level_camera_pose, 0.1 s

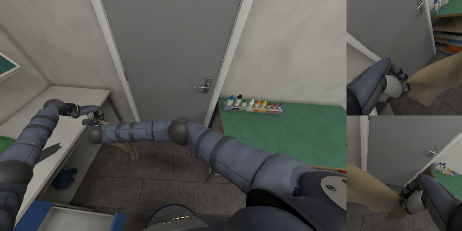R -258 575 363, -11 99 10, 49 -3 87, 2, tips 14 33 124, 22 50 125, 4 51 124, -13 48 122, -27 49 110. L -429 572 462, 14 99 -4, -49 3 -87, 3, tips 21 -32 124, 21 -51 126, 7 -48 125, -13 -47 122, -28 -49 109. Base. Head -14 49. Camera 1224, 0 75 66, 100 0 0
R435644341489599510549497587002t500500500i500500500m500500500r500500500l500500500 L393643365514599496451503413003t500500500i500500500m500500500r500500500l500500500 B500500500 E500500

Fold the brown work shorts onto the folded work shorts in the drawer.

R435644341489599509549497587000t506537482i496477489m500491495r501499500 L392643365514599496451503413000t499461481i497524487m498511493 B511500559
